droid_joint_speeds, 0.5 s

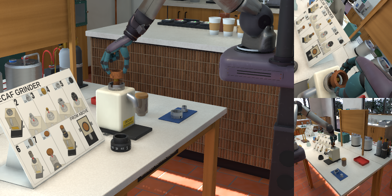R joints -41 54 -54 107 -76 -51 76, 569 72 243, 0 0 -100, 85 52 -1, 45, tips 15 16 124, 24 77 125, 6 77 125, -10 41 57, -21 41 52. Torso joints 845. Base. Camera -216 1616 675, 37 -88 -30, -92 -39 1

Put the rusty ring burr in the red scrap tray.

[0.57, 0.21, 0.08, -0.35, 0.16, -0.29, -0.23, 0.68, 0.000, 0.000, 0.000, 0.000, 0.000, 0.000, 0.000, 0.000, 0.000, 0.001, 0.003, -0.001, -0.001, 0.002, -0.002, 0.001, 0.000, 0.000, 0.000]
